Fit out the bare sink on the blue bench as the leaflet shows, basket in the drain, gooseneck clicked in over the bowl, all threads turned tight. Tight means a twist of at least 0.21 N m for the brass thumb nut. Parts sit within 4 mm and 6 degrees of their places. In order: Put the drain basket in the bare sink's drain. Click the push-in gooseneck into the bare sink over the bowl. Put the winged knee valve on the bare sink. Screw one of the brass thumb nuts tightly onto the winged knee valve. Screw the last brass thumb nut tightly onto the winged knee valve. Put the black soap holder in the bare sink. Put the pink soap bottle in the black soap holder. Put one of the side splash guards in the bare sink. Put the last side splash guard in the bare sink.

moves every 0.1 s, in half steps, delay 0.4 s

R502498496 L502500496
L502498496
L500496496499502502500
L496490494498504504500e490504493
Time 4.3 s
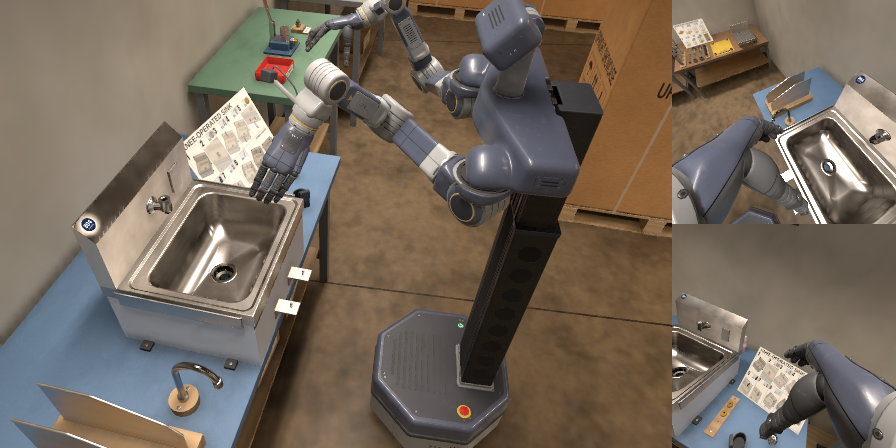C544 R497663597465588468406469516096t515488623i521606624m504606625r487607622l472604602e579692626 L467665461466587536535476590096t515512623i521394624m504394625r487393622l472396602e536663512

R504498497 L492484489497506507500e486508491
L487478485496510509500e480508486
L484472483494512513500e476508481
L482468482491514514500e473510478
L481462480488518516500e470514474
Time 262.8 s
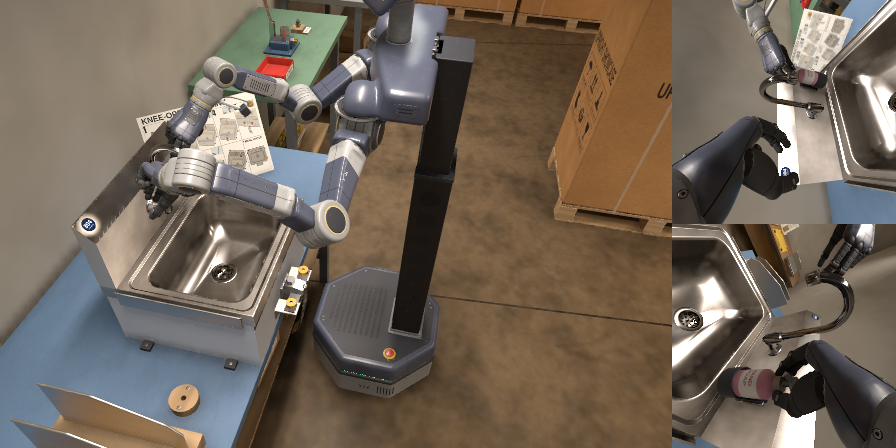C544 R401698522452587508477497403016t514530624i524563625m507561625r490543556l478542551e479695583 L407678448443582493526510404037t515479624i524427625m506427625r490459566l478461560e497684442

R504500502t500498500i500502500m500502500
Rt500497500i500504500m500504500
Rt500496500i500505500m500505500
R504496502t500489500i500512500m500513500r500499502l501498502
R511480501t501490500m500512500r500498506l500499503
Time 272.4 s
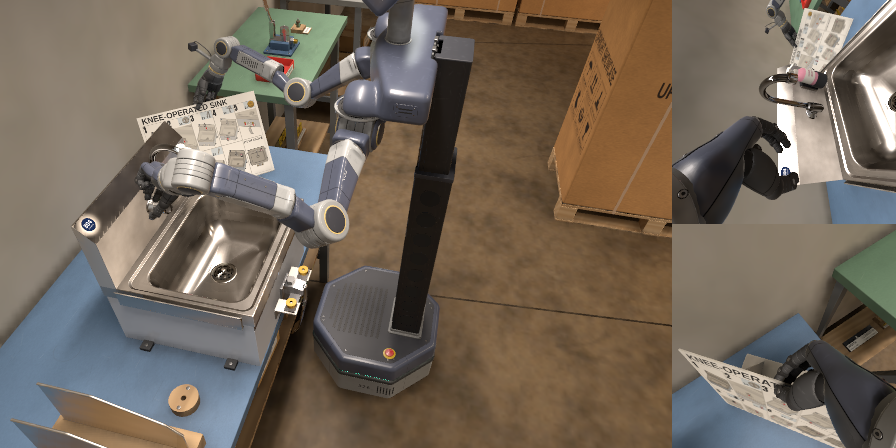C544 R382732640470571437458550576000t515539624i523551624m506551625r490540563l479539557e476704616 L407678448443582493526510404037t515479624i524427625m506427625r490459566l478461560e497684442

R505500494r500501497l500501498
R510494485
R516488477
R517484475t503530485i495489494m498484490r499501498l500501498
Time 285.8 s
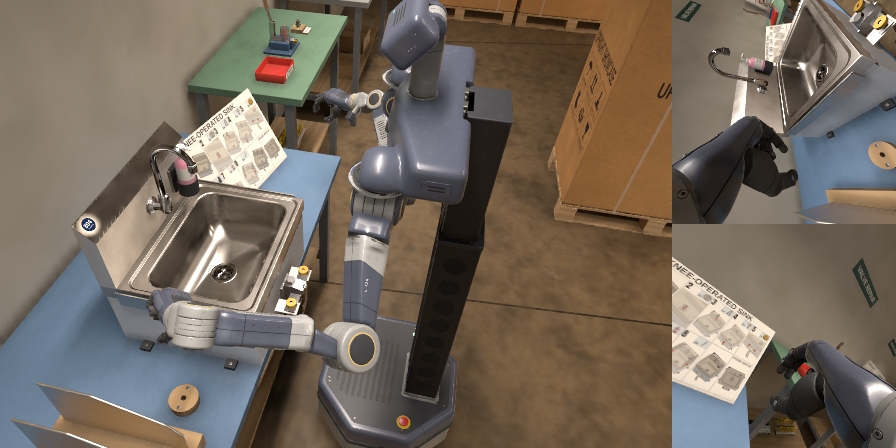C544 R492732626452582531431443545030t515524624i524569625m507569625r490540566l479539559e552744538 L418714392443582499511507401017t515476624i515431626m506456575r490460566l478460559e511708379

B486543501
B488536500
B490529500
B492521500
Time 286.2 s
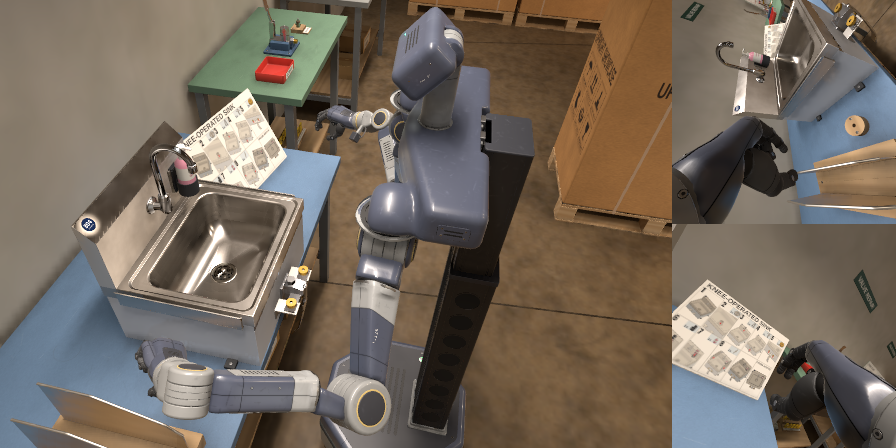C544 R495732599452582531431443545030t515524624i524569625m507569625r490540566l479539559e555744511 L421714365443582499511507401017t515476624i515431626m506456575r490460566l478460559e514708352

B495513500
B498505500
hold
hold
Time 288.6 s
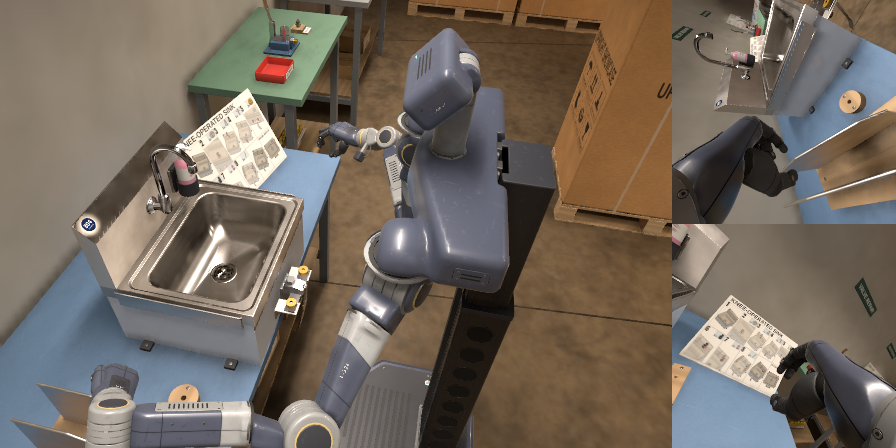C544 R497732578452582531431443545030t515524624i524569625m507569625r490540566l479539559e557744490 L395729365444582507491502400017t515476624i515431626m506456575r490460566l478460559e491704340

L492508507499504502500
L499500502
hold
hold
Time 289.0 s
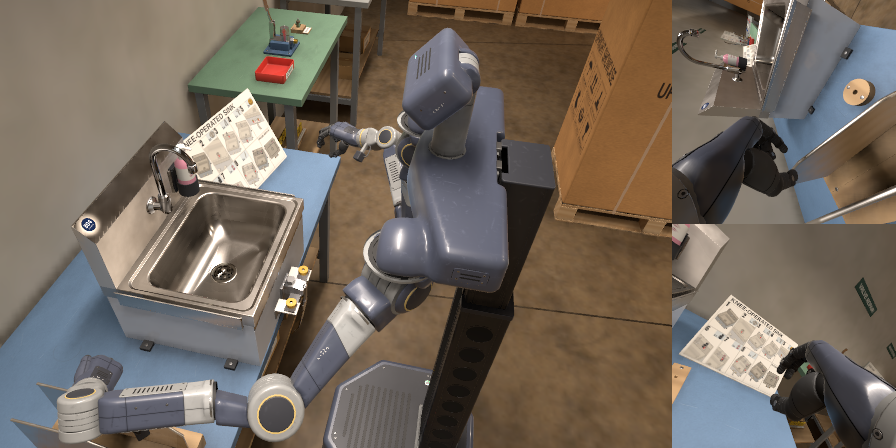C544 R497732578452582531431443545030t515524624i524569625m507569625r490540566l479539559e557744490 L383736373444582512480500402017t515476624i515431626m506456575r490460566l478460559e478699349

hold
hold
hold
L503500499
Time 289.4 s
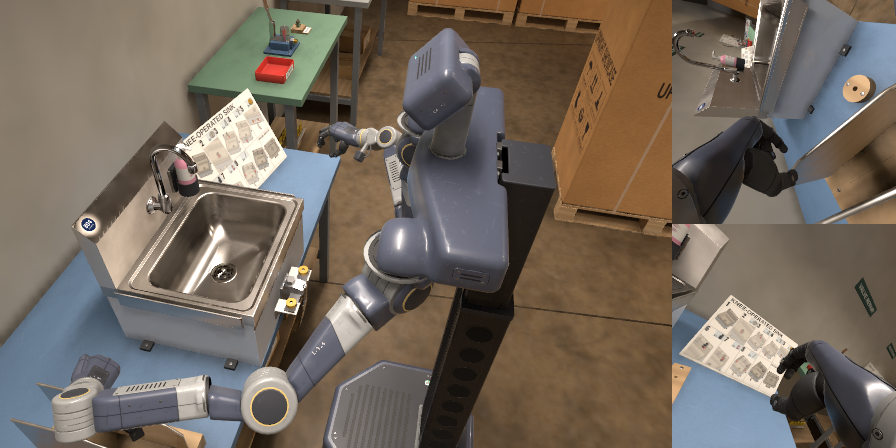C544 R497732578452582531431443545030t515524624i524569625m507569625r490540566l479539559e557744490 L382738374444582513478500402017t515476624i515431626m506456575r490460566l478460559e477698350

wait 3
L501514503
L501528503
L500534504
L499534502
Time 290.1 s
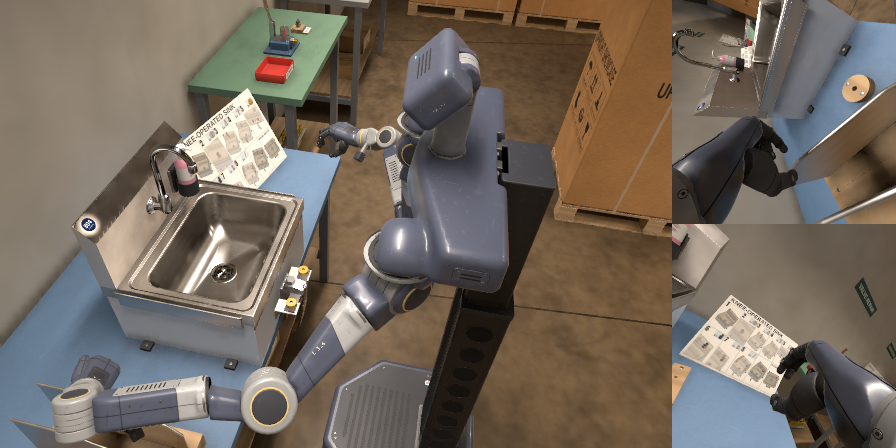C544 R497732578452582531431443545030t515524624i524569625m507569625r490540566l479539559e557744490 L382738374444582513478500402017t515476624i515431626m506456575r490460566l478460559e477698350

L499530502
L501524503
L502512501
hold
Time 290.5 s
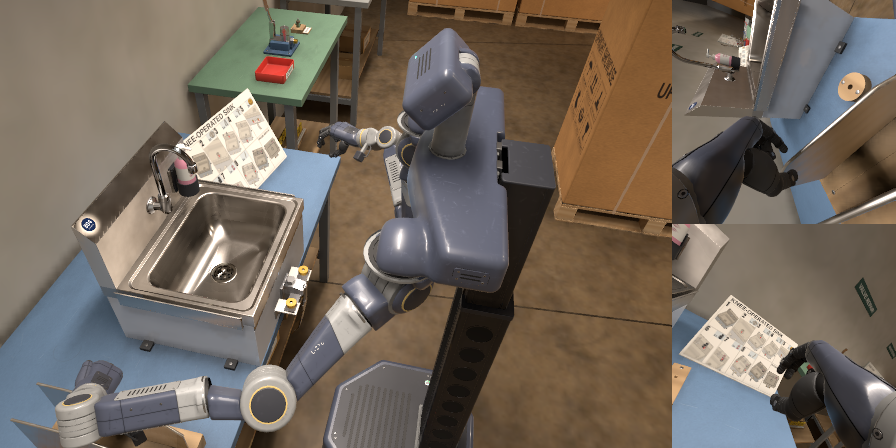C544 R497732578452582531431443545030t515524624i524569625m507569625r490540566l479539559e557744490 L381744374444582513478500402017t515476624i515431626m506456575r490460566l478460559e476700352

hold
Lt500495500i500505500
Lt500494500i500506500
Lt500494500i500506500
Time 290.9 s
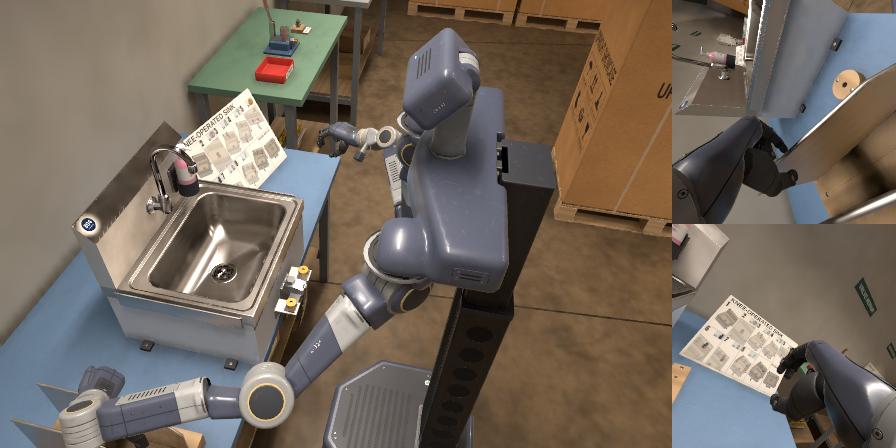C544 R497732578452582531431443545030t515524624i524569625m507569625r490540566l479539559e557744490 L381749374444582513478500402017t515476624i515431626m506456575r490460566l478460559e475701354

Lt500495500i501506500
Lt500496500i501506500
L504498502t500496500i501506500
Lt499495500i500506500
Lt499495500i500506500
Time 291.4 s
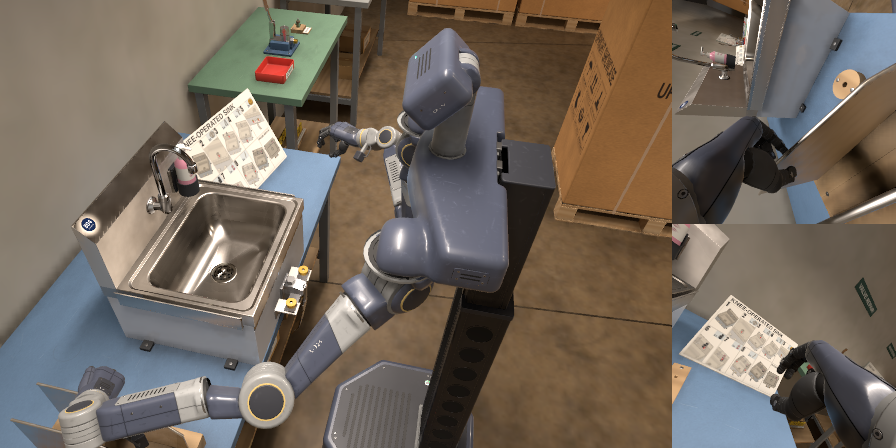C544 R497732578452582531431443545030t515524624i524569625m507569625r490540566l479539559e557744490 L381749374444582513478500402008t515470625i515437626m506456575r490460566l478460559e475701354

Lt500495500i501506500
Lt501495500i501505499
Lt500496500
Lt501485494i502515494m500500498r500500499l500500499
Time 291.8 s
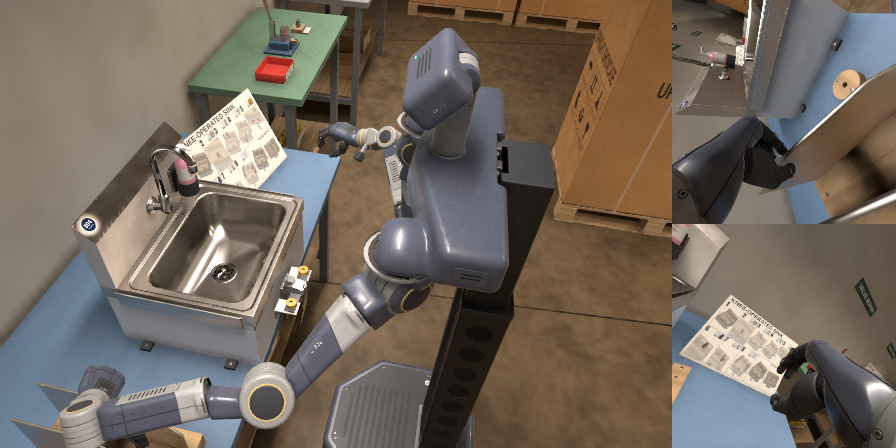C544 R497732578452582531431443545030t515524624i524569625m507569625r490540566l479539559e557744490 L381749374444582512478500402000t515465625i516444626m506456575r490460566l478460559e475701354

Lt504471486i505527486m500500497r500500497l500500497
Lt506460477i508536477l501500497
Li508534478m501500497r500500497
Lt505460478i508536477m501500497r500500497l501499498
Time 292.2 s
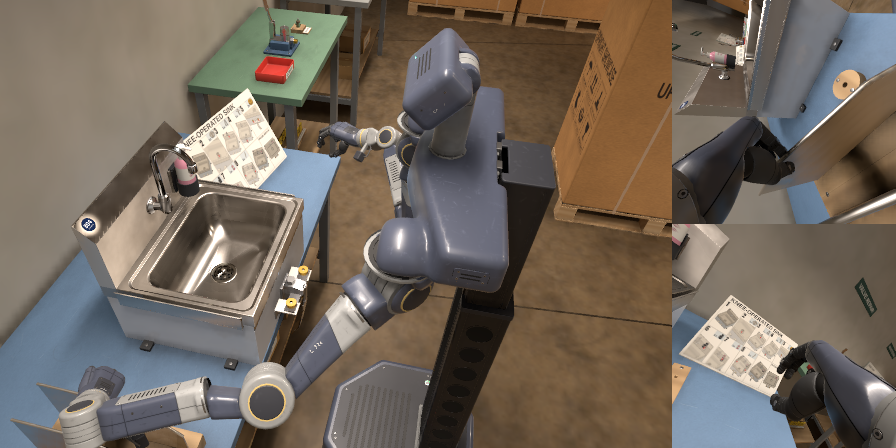C544 R497732578452582531431443545030t515524624i524569625m507569625r490540566l479539559e557744490 L381749374444582513478500402000t515463625i517448626m506456575r490460566l478460559e475701354

Lm500500497l501499498
Lm500500497r500500497l500500498
L503496499t506461478m500500497r500500497l500500498
hold
Li508537476m500500497r500499497l500499498
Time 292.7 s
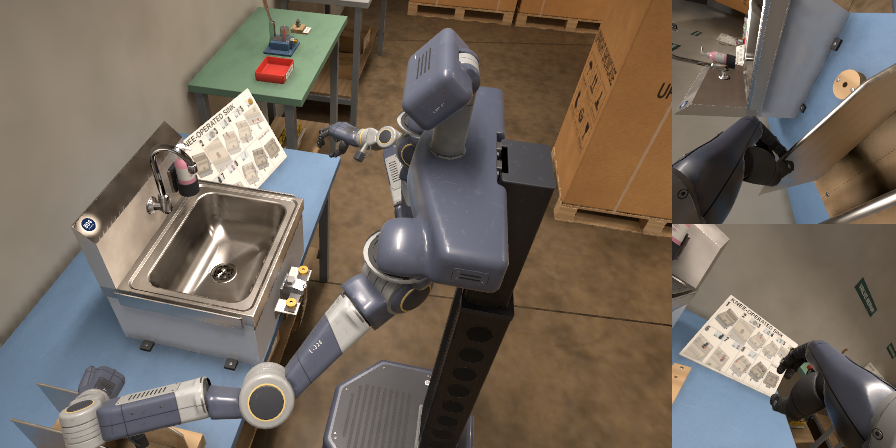C544 R497732578452582531431443545030t515524624i524569625m507569625r490540566l479539559e557744490 L381749374444582513478500402000t515461624i517450625m507456570r490460562l479460555e475701354

hold
hold
L504478502m500499498r500499499l500499499
L504462502e503486486
L502450501
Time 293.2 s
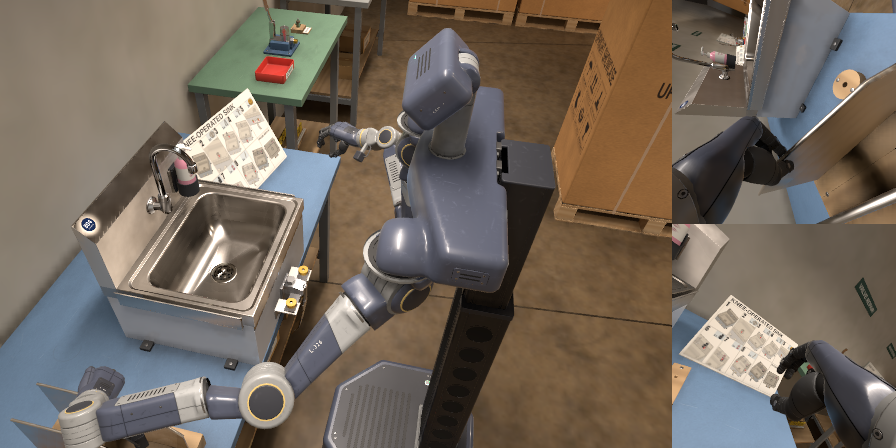C544 R497732578452582531431443545030t515524624i524569625m507569625r490540566l479539559e557744490 L381749374444582513478500402000t515461624i517450625m507456566r490459558l479459552e475701354

L504450502r499499499
L506444501503500504500
L507442499507498503500
L512440499512498503500
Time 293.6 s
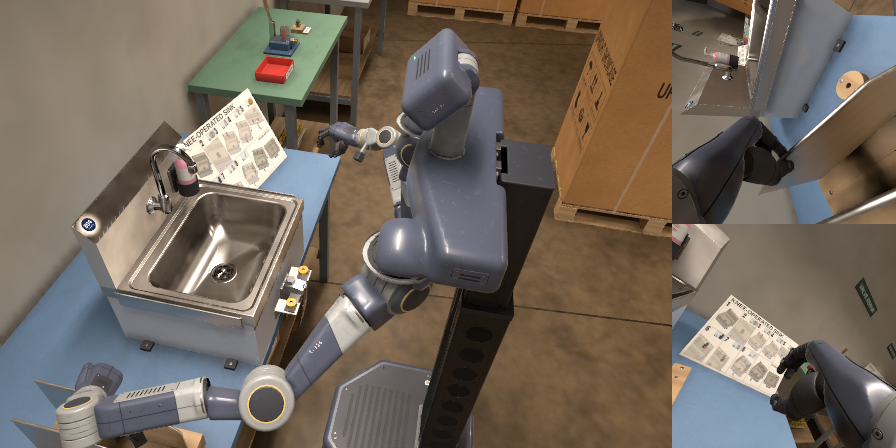C544 R497732578452582531431443544030t515524624i524569625m507569625r490540566l479539559e557745490 L381744374444582512478500402000t515461624i517450625m506455563r490458557l478458551e476700352

L518438500513498504500
L533436505512498503500
L550436511508498502500
L565436518e545514466
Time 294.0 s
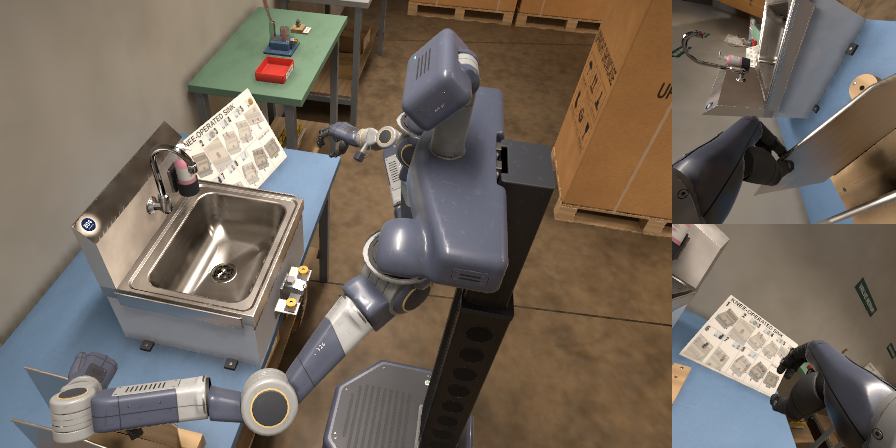C544 R497732578452582531431443545030t515524624i524569625m507569625r490540566l479539559e557745490 L382733374443581515479504402000t515461624i517450625m506455563r490458556l478458551e477698350

L576434526e547514467
L582434533e544514474
L581436539e538512481
L579438547e532508484
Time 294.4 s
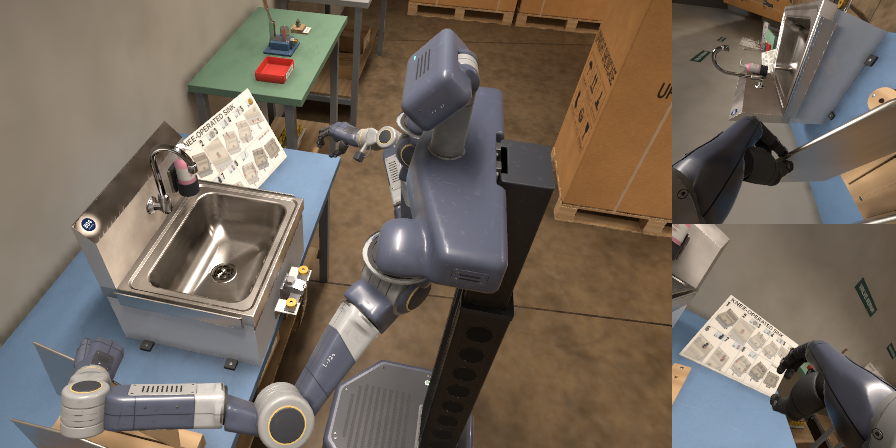C544 R497732578452582531431443545030t515524624i524569625m507569625r490540566l479539559e557745490 L389720375441578520481511402000t514460624i517450625m506455563r490458556l478458551e483700344

L578440555e524504487
L575442561e516500490
L574446563e512496490
L572448566e503492493
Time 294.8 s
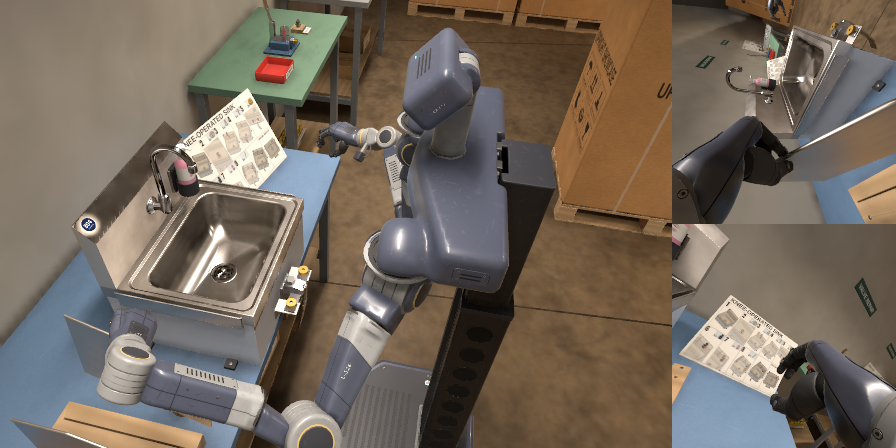C544 R497732578452582531431443545030t515524624i524569625m507569625r490540566l479539559e557744490 L407706383441578520481510402000t514460624i517450625m506455563r490458556l478458551e493704338

L570450572e494488495
L568454575t508461478i508536477r500499500e486482497
L566456579e479476497
L563458582e469464500
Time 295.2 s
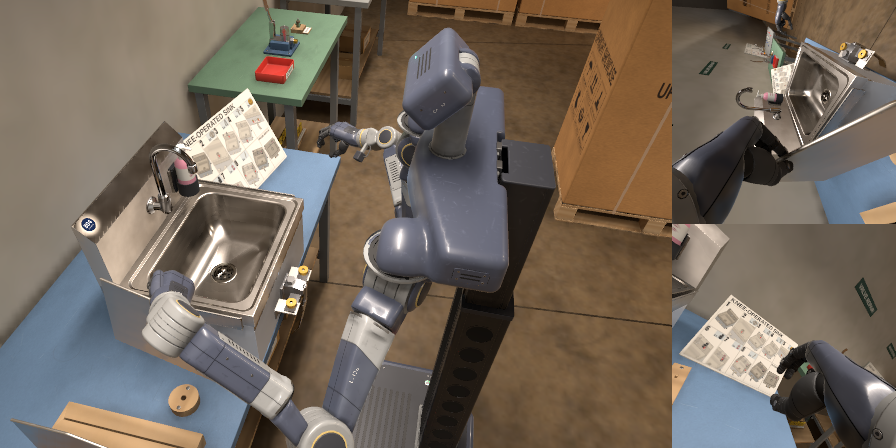C544 R497732578452582531431443545030t515524624i524569625m507569625r490540566l479539559e558744490 L423694396441578520481510402000t514460624i517450625m506455563r490458556l478458551e498704335

L560460583e460460505
L559462584e451454514
L557464588e444446519
L555466589e439436528
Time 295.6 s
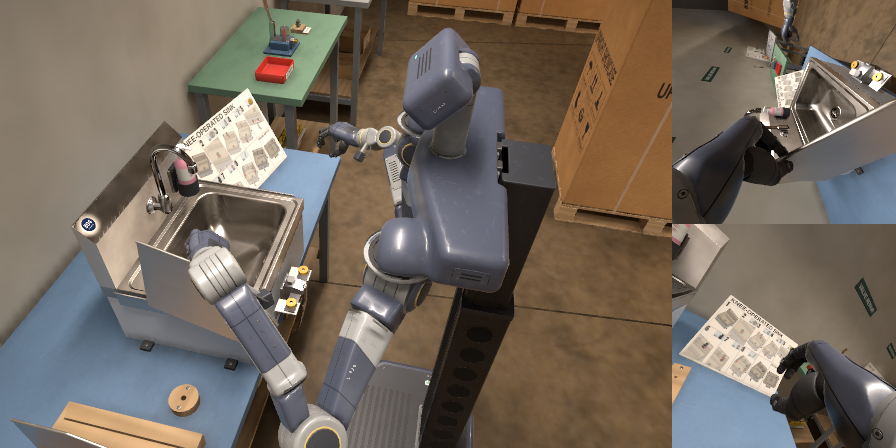C544 R497732578452582531431443545030t515524624i524569625m507569625r490540566l479539559e557744490 L438685413441578520481510402000t514460624i517450625m506455563r490457556l478458551e495700335

L551468592e436426540
L548470592e434424553
L546472593e437422565
L542474596e442422578
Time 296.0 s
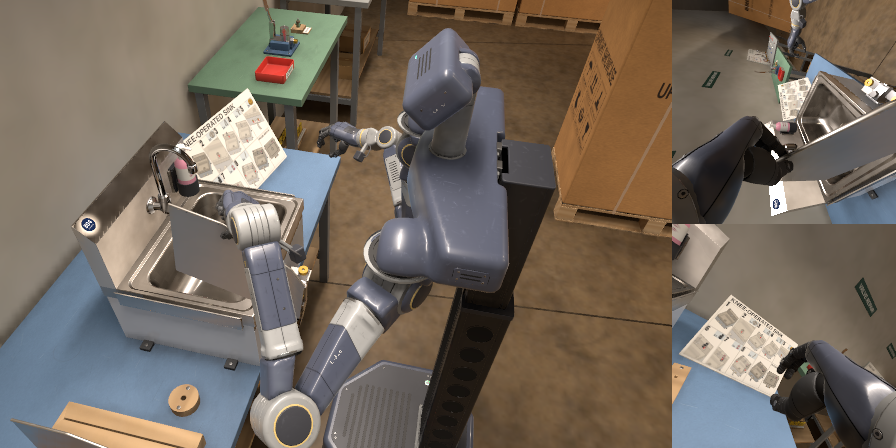C544 R497732578452582531431443545030t515524624i524569625m507569625r490540566l479539559e557744490 L450677432441578520481510402000t514460624i517450625m506455563r490457556l478458551e485689338

L539476599e448426588
L536478600t509461477e457434597
L532480600e468440602
L526484602e477448602
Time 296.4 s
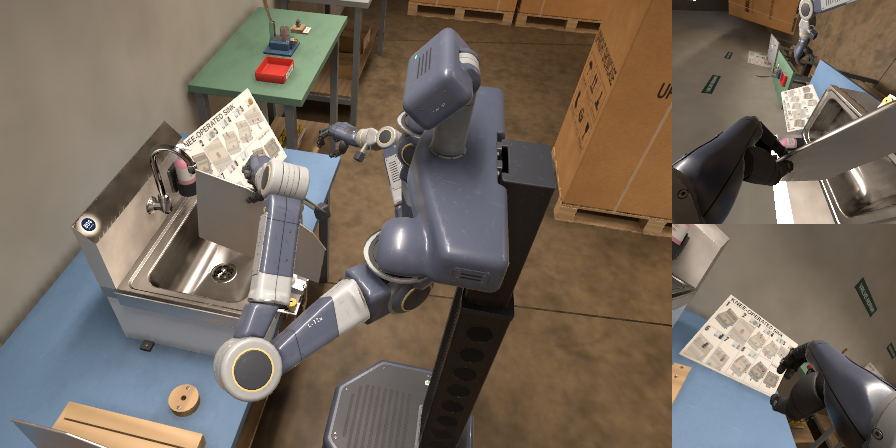C544 R497732578452582531431443545030t515524624i524569625m507569625r490540566l479539559e558744490 L460672453441578520481510402000t514460624i517450625m506455563r490457556l478458551e470671349

L521486604e485458604
L515490603e493470601
L507494604e498482599
L497500603502500501500e504490593
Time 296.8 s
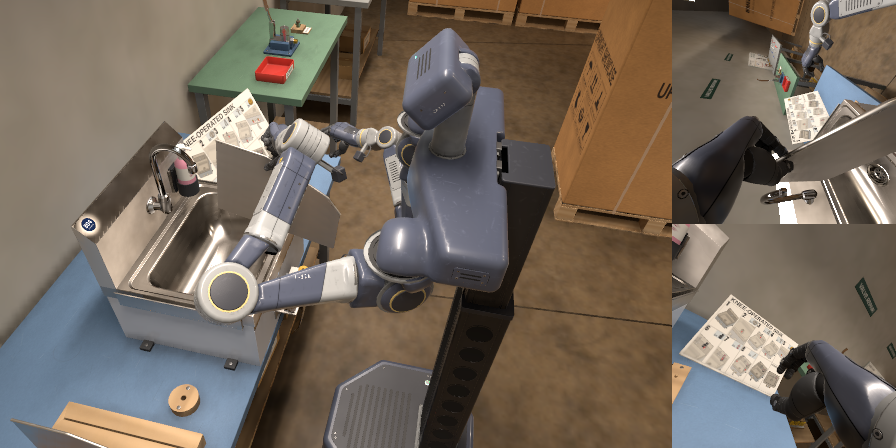C544 R497732578452582531431443545030t515524624i524569625m507569625r490540566l479539559e557745490 L468668476441578520481510402000t514460624i517450625m506455563r490457556l478458551e461656371

L489504601e507500586
L479510594e510510580
L471514586e511516570
L470514572e511516559
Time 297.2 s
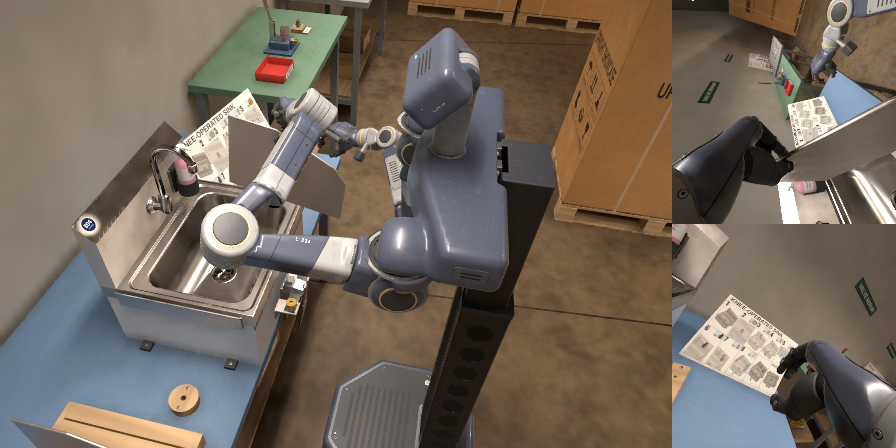C544 R497732579452582531431443545030t515524624i524569625m507569625r490540566l479539559e557745490 L470667500441578520481510402000t514460624i517450625m506455563r490457556l478458551e459648395

L469514558e510518547
L470514543e508518535
L472512531e506516525
L478508518e504512515
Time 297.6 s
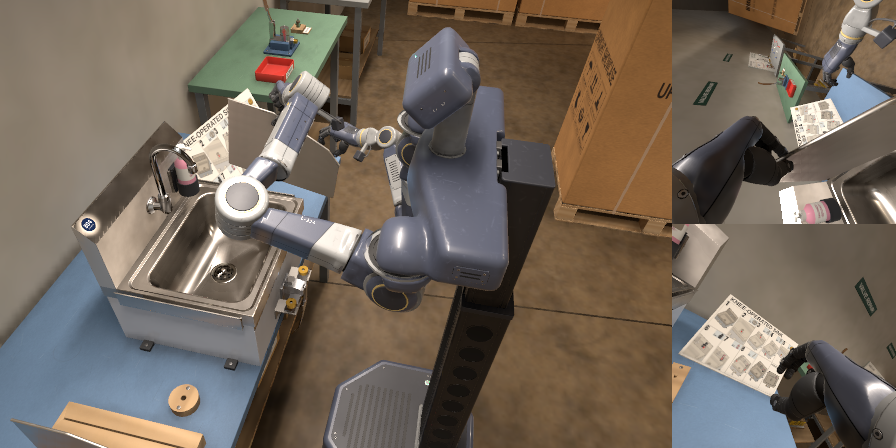C544 R497732579452582531431443545030t515524624i524569625m507569625r490540566l479539559e557744490 L466670521441578520481511402000t514460624i517450625m506455563r490457556l478458551e462649413

L487504509e502508510
L494498504t509461477i508535478e502502505
hold
hold
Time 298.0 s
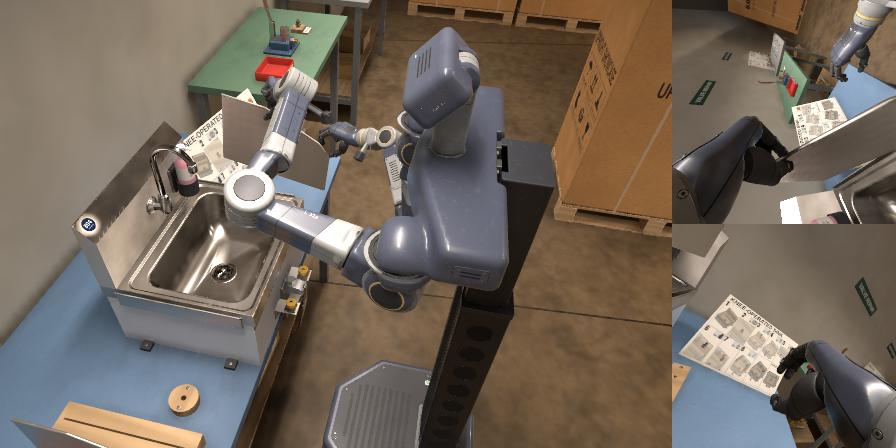C544 R497732579452582531431443545030t515524624i524569625m507569625r490540566l479539559e558744490 L459673532441578520481511402000t514460624i517450625m506455563r490457556l478458551e464652422

L503496495
L500498496
L490502502
L478508509
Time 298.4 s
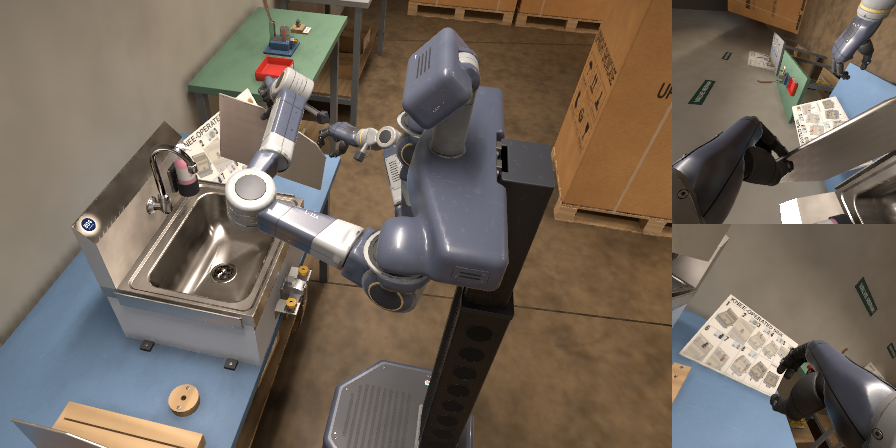C544 R497732579452582531431443545030t515524624i524569625m507569625r490540566l479539559e558745490 L458674533441578520481511402000t515460624i517450625m506455563r490457556l478458551e465653423

L468514516
L459518520
L455520520
L456520521
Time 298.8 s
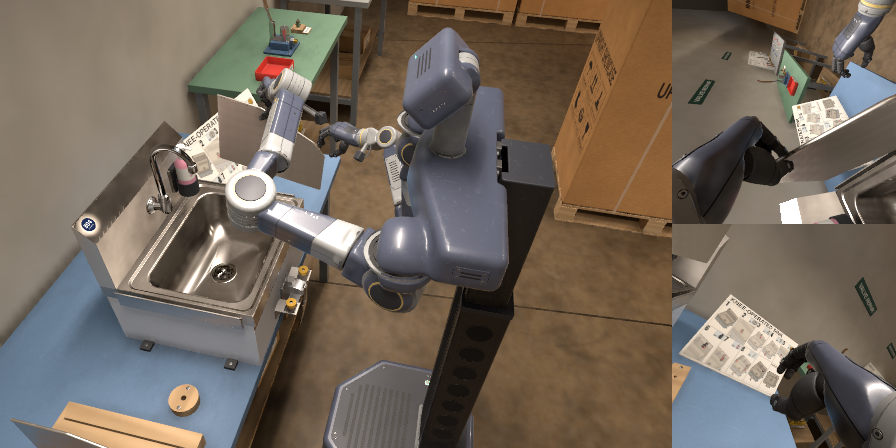C544 R497732579452582531431443545030t515524624i524569625m507569625r490540566l479539559e557744490 L456675534441578520481511402000t515460624i517450625m506455563r490457556l478458551e465653424

L461516517
L468512511e506508514
L477508507
L482508500
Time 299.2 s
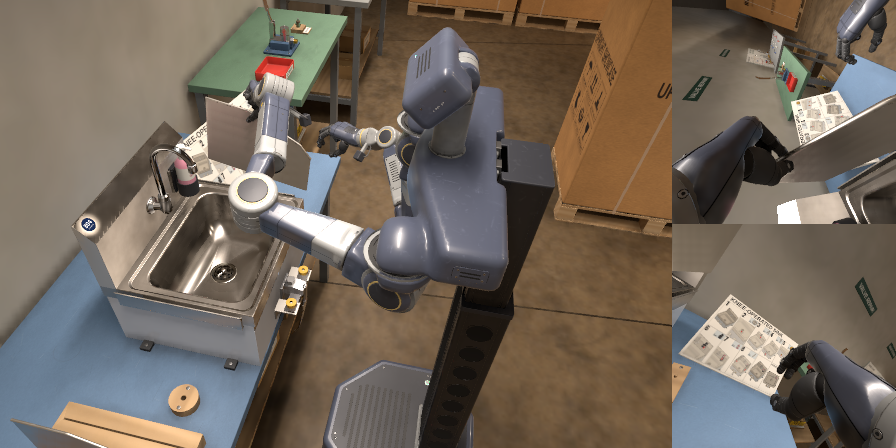C544 R497732579452582531431443545030t515524624i524569625m507569625r490540566l479539559e557744490 L446680539441578520481510402000t515460624i517450625m506455563r490457556l478458551e465658427

L484508497
L483506494
L484506492
L485506490
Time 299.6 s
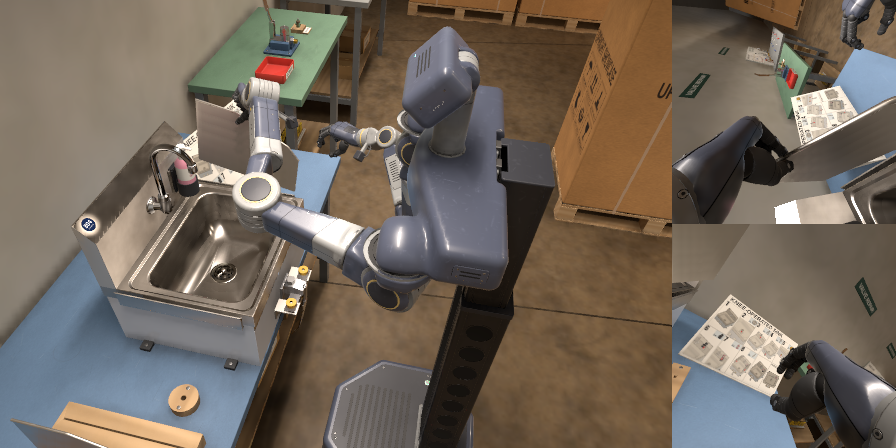C544 R497732579452582531431443545030t515524624i524569625m507569625r490540566l479539559e558744490 L439684542441578520481511402000t515460624i517450625m506455563r490457556l478458551e467660431

L489506490
L491504491
hold
hold
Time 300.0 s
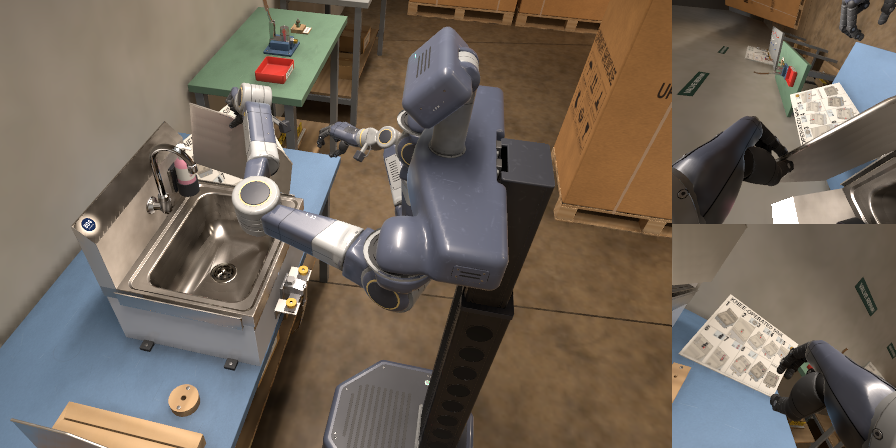C544 R497732579452582531431443545030t515524624i524569625m507569625r490540566l479539559e558744490 L434687542441578520481511402000t515460624i517450625m506455563r490457556l478458551e466663430

hold
Lt510460477
hold
L503496493
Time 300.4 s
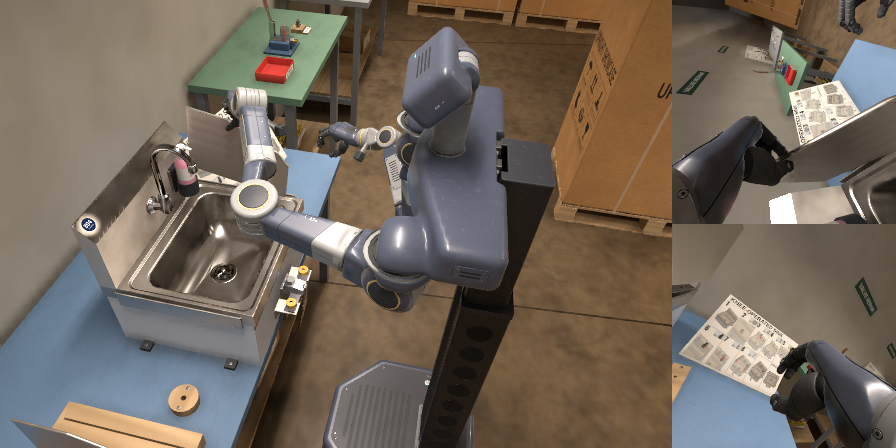C544 R497732579452582531431443545030t515524624i524569625m507569625r490540566l479539559e558744490 L432688541441578520481511402000t515460624i517450625m506455563r490457556l478458551e466664430

hold
hold
hold
L508492497501494498500
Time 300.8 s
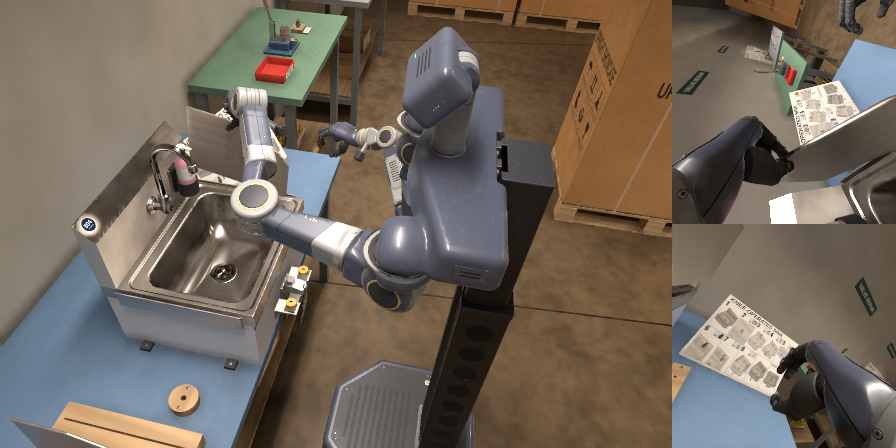C544 R497732579452582531431443545030t515524624i524569625m507569625r490540566l479539559e558744490 L432688541441578520481511403000t515460624i517450625m506455563r490457556l478458551e466664430

L510488498499488497500
L512486499499488497500
L512490499501490498500
L508492497501494498500
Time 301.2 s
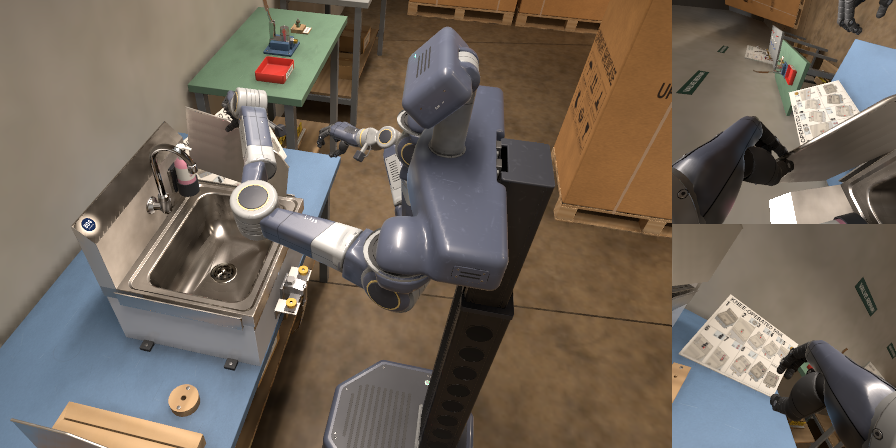C544 R497732579452582531431443545030t515524624i524569625m507569625r490540566l479539559e558744490 L432688540441578520481511402000t515460624i517450625m506455563r490457556l478458551e466664429

hold
hold
hold
hold
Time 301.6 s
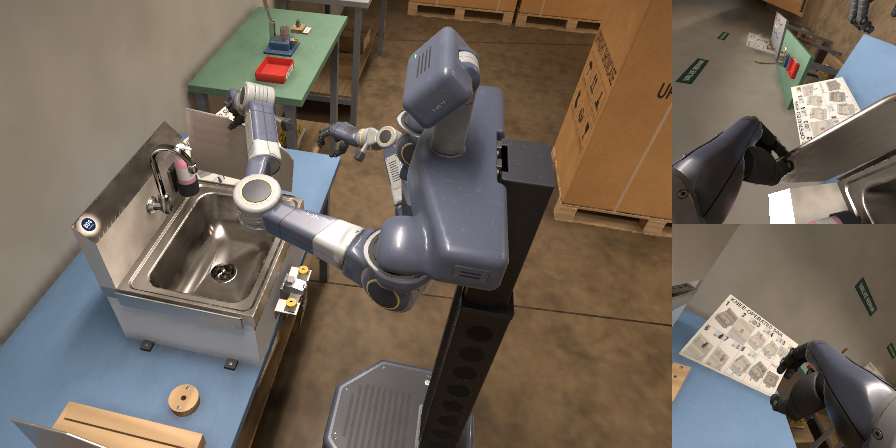C544 R497732579452582531431443545030t515524624i524569625m507569625r490540566l479539559e558744490 L434687541441579515490511401000t515460624i517450625m506455563r490457556l478458551e467662431

L502500496
L499504497
L495506496
L496506494
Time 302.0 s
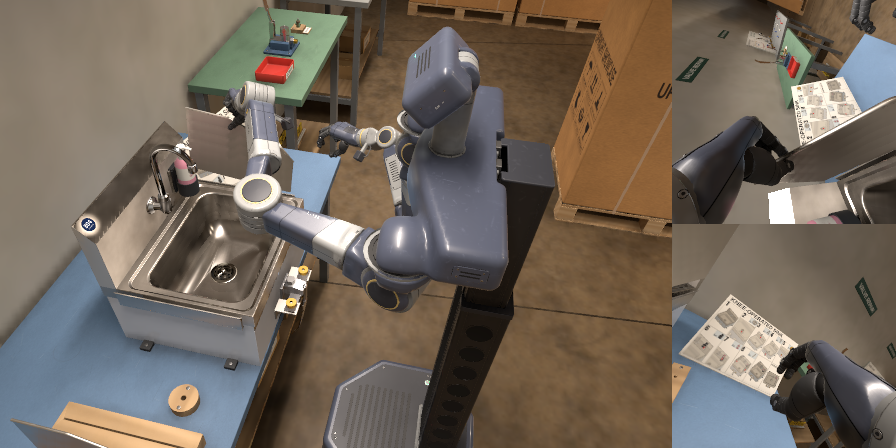C544 R497732579452582531431443545030t515524624i524569625m507569625r490540566l479539559e558744490 L433687541441580515490511401000t515460624i517450625m506455563r490457556l478458551e467662431

L498504495
L502504496
L504506495
L504506495e500500496
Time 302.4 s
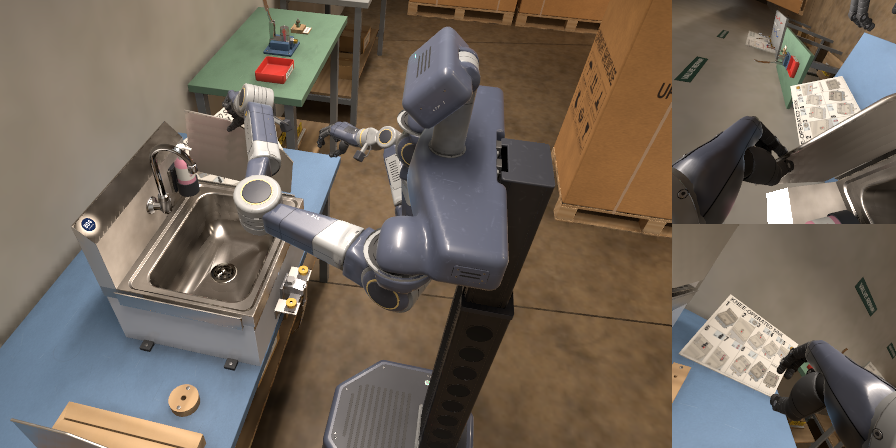C544 R497732579452582531431443545030t515524624i524569625m507569625r490540566l479539559e558744490 L432689541441579515490511401000t515460624i517450625m506455563r490457556l478458551e467663431

L503506495e499500497
L503504495e499502497
L504508495
L504510495
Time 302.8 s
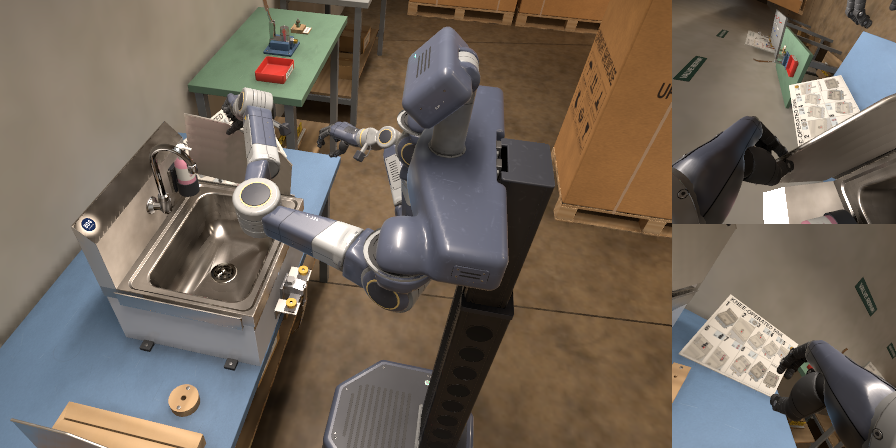C544 R497732579452582531431443545030t515524624i524569625m507569625r490540566l479539559e558744490 L432691541441580515490511401000t515460624i517450625m506455563r490457556l478458551e466664431

L504510495
L503508495t510460476i508535479
hold
L504496497
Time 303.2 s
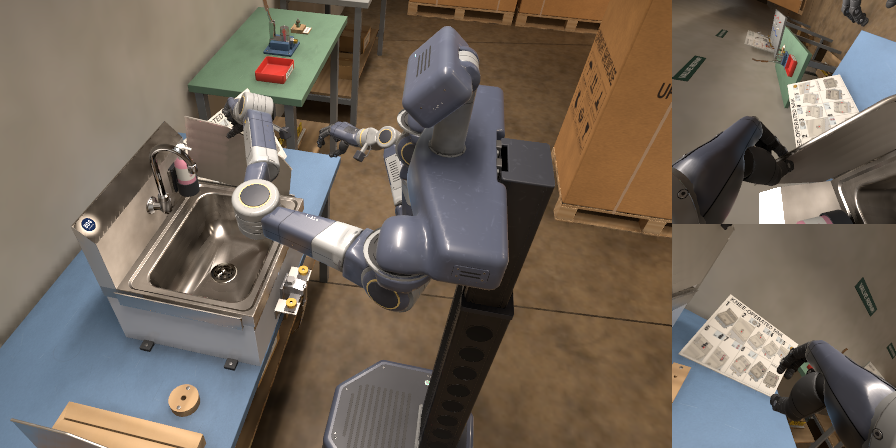C544 R497732579452582531431443545030t515524624i524569625m507569625r490540566l479539559e558744489 L432694540441579515490511401000t515460624i517450625m506455563r490457556l478458551e466664430

hold
hold
L507496495
L512498493
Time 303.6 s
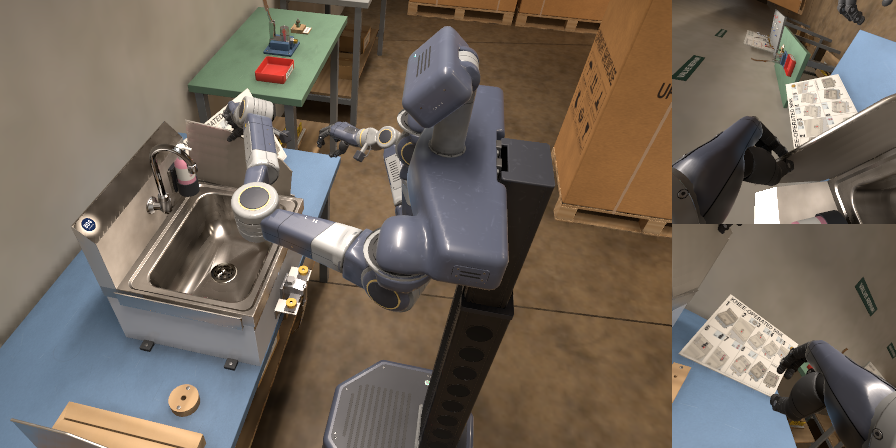C544 R497732579452582531431443545030t515524624i524569625m507569625r490540566l479539559e558744489 L432696540441580515490511401000t515460624i517449625m506455563r490457556l478458551e466666430

L515498492
L516498494
L513502495
L512506495
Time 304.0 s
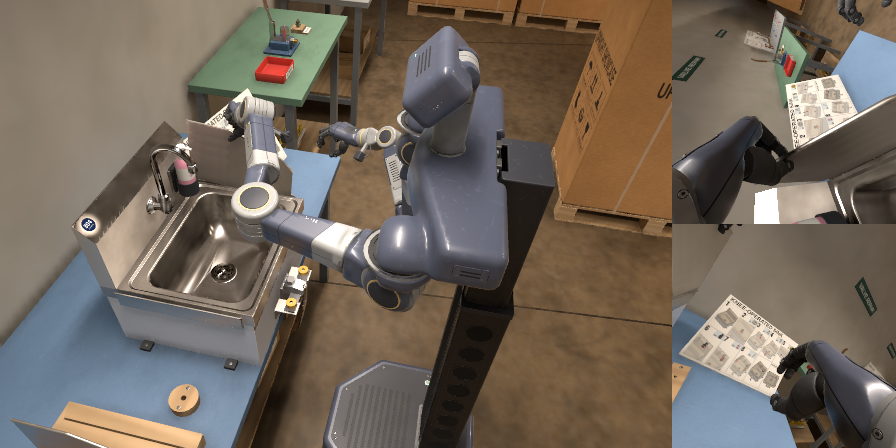C544 R497732579452582531431443545030t515524624i524569625m507569625r490540566l479539559e558744489 L433696540441579515490511401000t515460624i517449625m506455563r490457556l478458551e466666430

L509510495
L506514496
L502514496
L500512496501500498500
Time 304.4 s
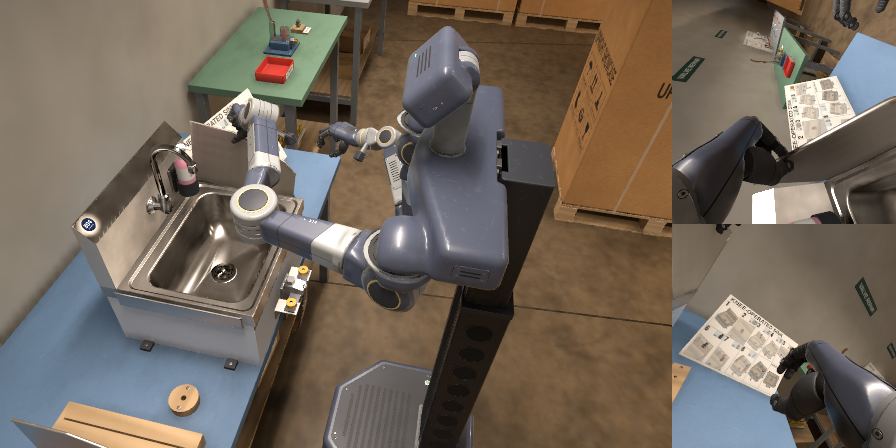C544 R497732579452582531431443545030t515524624i524569625m507569625r490540566l479539559e558744489 L435697539441579515490511401000t515460624i517449625m506455563r490457556l478458551e465666429

L497510496
L497510496499500497500
L497508496
L497508496499500497500
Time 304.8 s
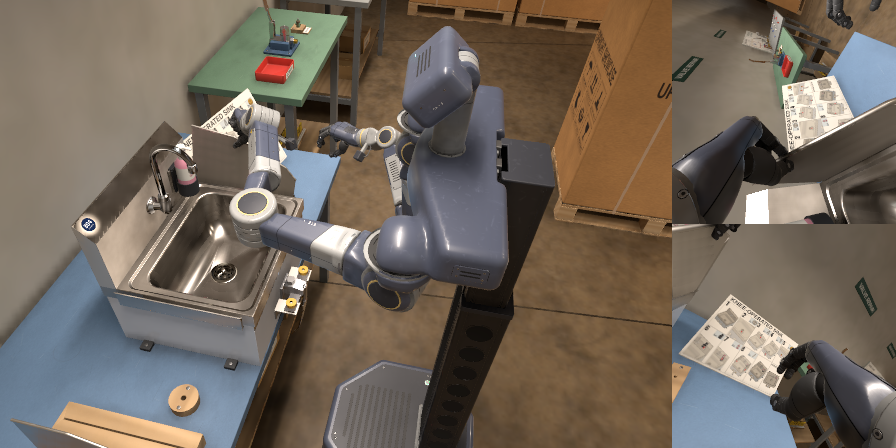C544 R497732579452582531431443545030t515524624i524569625m507569625r490540566l479539559e558744489 L435701539441579515490511401000t515460624i517449625m506455563r490457556l478458551e465668428

L498510495500500496500
L498510495
L497510496499502497500
L497510496497502496500
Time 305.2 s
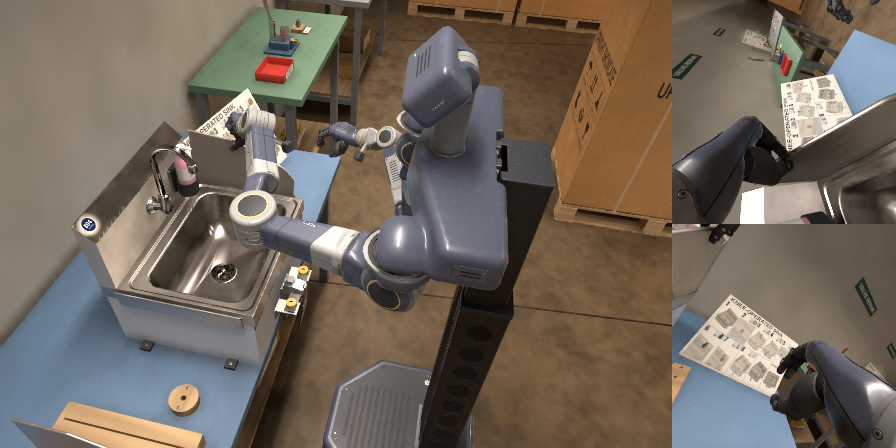C544 R497732579452582531431443545030t515524624i524569625m507569625r490540566l479539559e558744489 L433703539442580515491511401000t515460624i517449625m506455563r490457556l478458551e465670428

L497510496
L498508495499500497500
L503504495
hold
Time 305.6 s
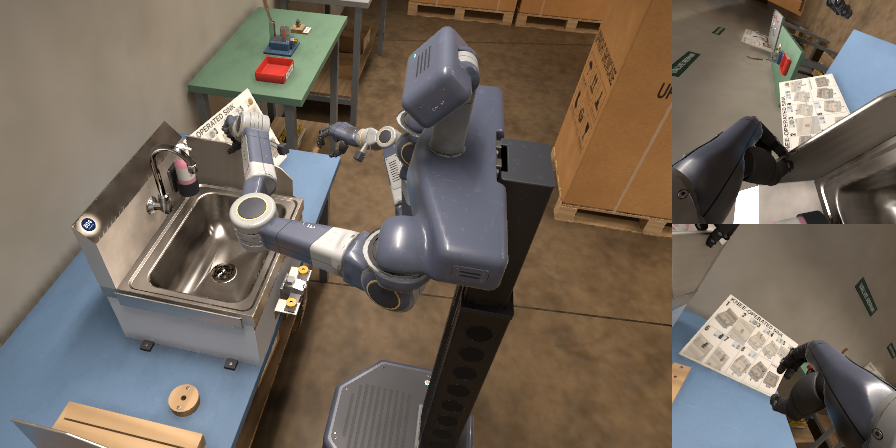C544 R497732579452582531431443545030t515524624i524569625m507569625r490540566l479539559e558744489 L430706539444582515490511401000t515460624i517449625m506455563r490457556l478458551e465671429

hold
L504504497t508469484i506527486
Lt503489496i502510496
L503502495t500501500i500499500
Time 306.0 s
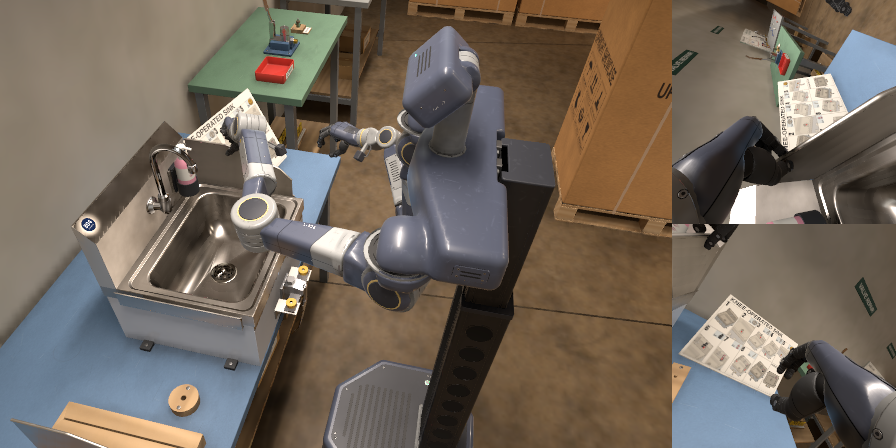C544 R497732579452582531431443545030t515524624i524569625m507569625r490540566l479539559e558744489 L430707539445582515490511401000t515460624i517449625m506455563r490457556l478458551e465672429

Lt500502500i500498500
Lt500503500i499497500
Lt501504500i500497500
L502498496t501512500i498487499m500500502r500502503l501502502
L504494497i499486499m500501507r500501503l500501503e500490504
L505474498t501508500i499489499m500501505r500502507l501502505
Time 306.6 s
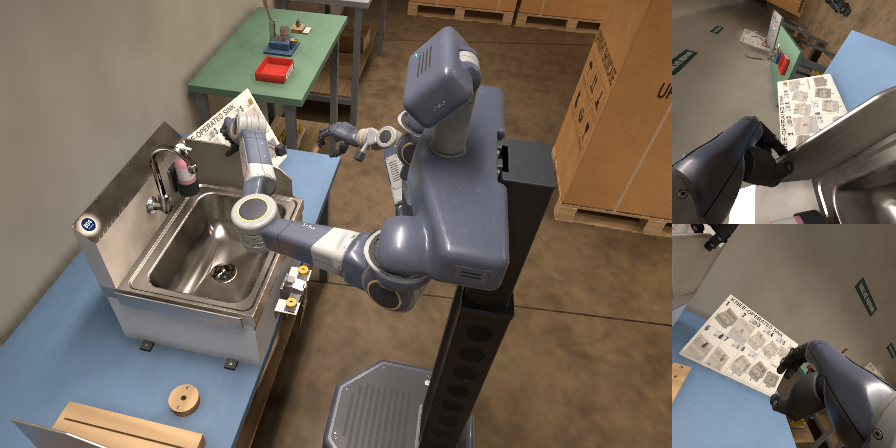C544 R497732579452582531431443545030t515524624i524569625m507569625r490540566l479539559e558744490 L430707539445582514490511401000t514462624i516446626m506455563r490457556l478458551e465672429

L506454496t500503500m500503505r500500504l500501503
L509444495m500501504r500500504l500500502
L509446495i500500501r500500502l500500502
L506466496r500500502
